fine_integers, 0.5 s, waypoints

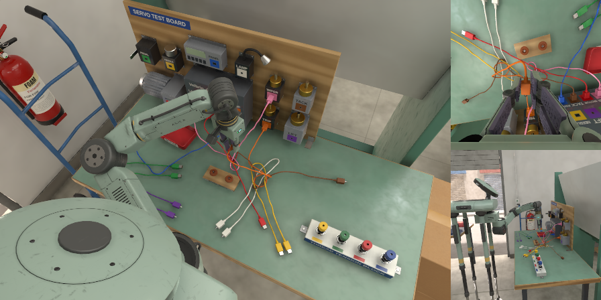R 642 58 190, 8 -3 -100, 25 97 -1, 17. Base. Camera 144 -228 1008, 48 30 -83, 45 -89 -6
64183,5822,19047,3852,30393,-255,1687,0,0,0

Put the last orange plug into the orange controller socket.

73436,13508,15342,113,30589,36,6,16,3,-2
